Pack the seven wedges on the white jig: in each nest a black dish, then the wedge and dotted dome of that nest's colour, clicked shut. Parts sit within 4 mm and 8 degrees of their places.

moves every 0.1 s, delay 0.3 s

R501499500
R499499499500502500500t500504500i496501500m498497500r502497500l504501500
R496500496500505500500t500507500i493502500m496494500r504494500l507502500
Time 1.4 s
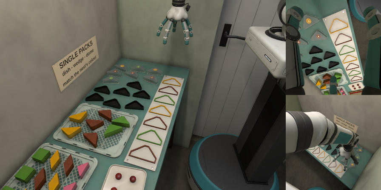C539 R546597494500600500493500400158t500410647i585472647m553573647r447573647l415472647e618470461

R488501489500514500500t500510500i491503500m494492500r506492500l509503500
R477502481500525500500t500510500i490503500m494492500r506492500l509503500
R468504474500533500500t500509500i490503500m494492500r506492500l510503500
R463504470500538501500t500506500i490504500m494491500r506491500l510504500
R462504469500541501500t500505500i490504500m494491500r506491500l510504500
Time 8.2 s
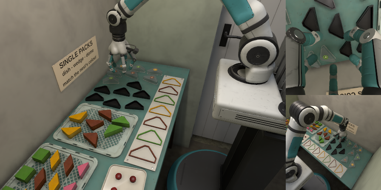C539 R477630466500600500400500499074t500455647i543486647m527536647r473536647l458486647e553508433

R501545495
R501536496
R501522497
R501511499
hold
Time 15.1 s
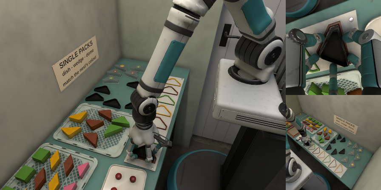C539 R506660364500600500400500502067t500459647i541487646m525533646r476534646l460487647e553510386

R501497500m499500500
R501494500t500499500m499499500
R501490501
R502485501
R501481503500499501500t500498500i502500500m501501500r499501500l498500500
R499483511t500498500i503499500m501502500r499502500l498499500
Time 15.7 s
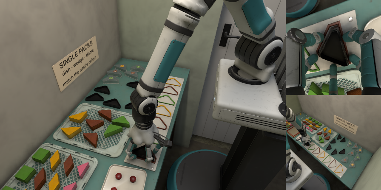C539 R506659364500600500400500502070t500458647i540487646m525535646r475535647l460487647e554509386

R498488522500498500500
R495493538500496500500
R492497551500495500500
R491499560500495500500
R490499564500495500500
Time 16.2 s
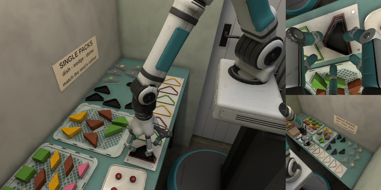C539 R505652370500600500400500499073t500455647i543486646m526536646r474536647l458486647e558504393

R490499566501494500500
R490500566501494500500
R490502565501494500500
R490505563501494500500
R492508555501495501500
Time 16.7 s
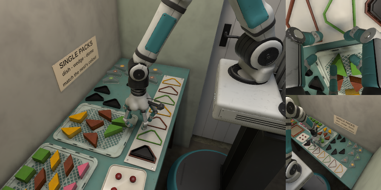C539 R499651404500600499401500489074t500455647i543486646m526536646r474536647l458486647e555504409

R494510544501496501500
R497509528501497500500
R499507514
R499503505
hold
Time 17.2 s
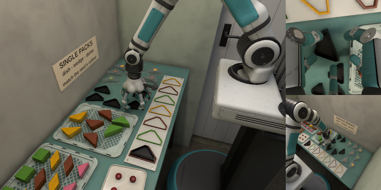C539 R495655432500600499402500480074t500455647i543486646m526536646r474536647l458486647e550508422

R501499500
hold
R502500501
R502503501
R502506501
